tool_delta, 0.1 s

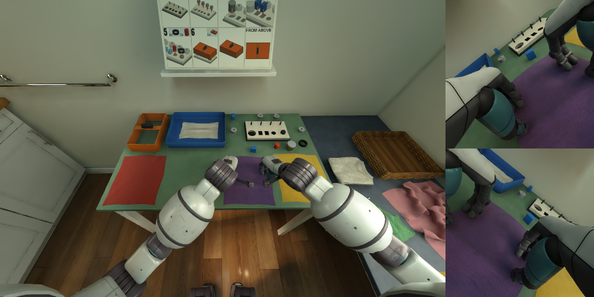R 202 672 359, 0 100 1, -16 -1 99, 26, tips 21 35 153, 30 80 155, 6 81 154. L 34 672 358, 1 100 1, -15 1 -99, 26, tips 22 -35 153, 30 -81 155, 6 -81 155. Base. Head 0 52. Camera 693, 0 79 61, 100 0 0

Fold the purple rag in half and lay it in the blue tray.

R500500499500500501519t500486501i500509500m500508500 L500499500500500502519t499514500i500493499m500490500 B500500500
